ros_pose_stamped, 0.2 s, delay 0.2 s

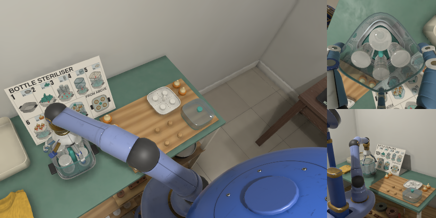R 493 311 160, 1 1 -100, 98 19 1, 142, tips 0 -90 141, 78 45 141, -79 45 140. Base. Camera 4 348 1111, 38 -42 -82, -57 -81 14
pose: {position: {x: 0.4933, y: 0.3113, z: 0.1602}, orientation: {x: -0.638, y: -0.770, z: -0.006, w: 0.001}}
gripper: {position: 0.1421}
thumb: {thumb_x: 0.0000, thumb_y: -0.0902, thumb_z: 0.1407}
index: {index_x: 0.0779, index_y: 0.0449, index_z: 0.1406}
middle: {middle_x: -0.0786, middle_y: 0.0450, middle_z: 0.1403}
base: {forward: 0.0000, left: 0.0000, turn_left: 0.000}

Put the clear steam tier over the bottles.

pose: {position: {x: 0.4931, y: 0.3113, z: 0.1500}, orientation: {x: -0.638, y: -0.770, z: -0.006, w: 0.001}}
thumb: {thumb_x: 0.0000, thumb_y: -0.0582, thumb_z: 0.1497}
index: {index_x: 0.0379, index_y: 0.0229, index_z: 0.1506}
middle: {middle_x: -0.0376, middle_y: 0.0190, middle_z: 0.1503}
base: {forward: 0.0001, left: 0.0002, turn_left: 0.000}
